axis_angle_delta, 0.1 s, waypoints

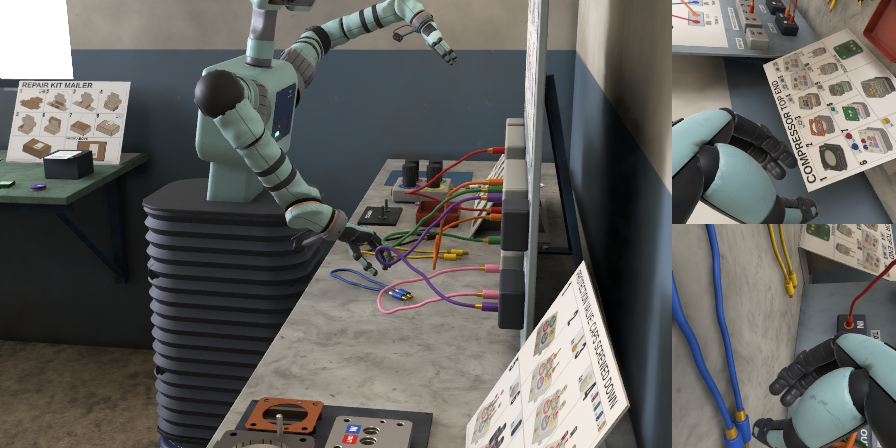R 408 -387 54, 58 -26 -77, 52 84 12, 22, tips 13 22 104, 18 56 105, 3 56 105. L 471 465 385, 58 21 -79, -35 94 0, 28, tips 13 -19 105, 18 -59 105, 3 -60 105. Base. Camera 688 -2131 659, -20 94 -28, 98 20 -2

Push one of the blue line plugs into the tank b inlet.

right position: 0.1 -0.2 -2.3; rotation: -0.82 0.17 0.55 0.5; gripper: 2.2; thumb: 0.0 0.0 0.0; index: 0.0 0.0 0.0; middle: 0.0 0.0 0.0
left position: 0.0 0.0 0.0; gripper: 2.8; thumb: 0.0 0.0 0.0; index: 0.0 0.0 0.0
base: 0.0 0.1 0.0
